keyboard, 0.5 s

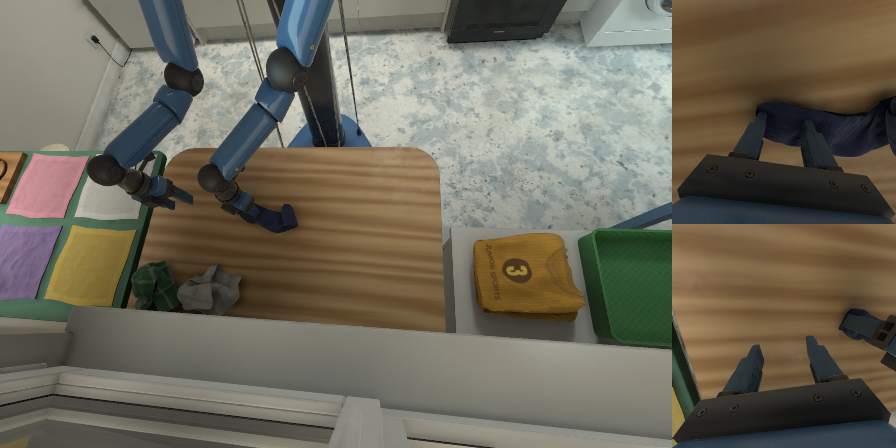R -581 798 360, 21 98 3, 97 -21 13, 60. L -393 874 353, 0 100 0, 91 0 -41, 49. Base. Camera 1028, -11 94 32, 99 12 0

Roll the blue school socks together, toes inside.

L> d4 s2 x10
